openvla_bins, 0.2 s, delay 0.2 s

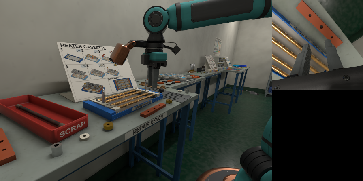R 64 -25 535, -3 97 25, 33 25 -91, 27. Camera 217, 3 -97 -25

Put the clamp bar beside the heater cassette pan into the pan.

129 139 130 129 106 122 63
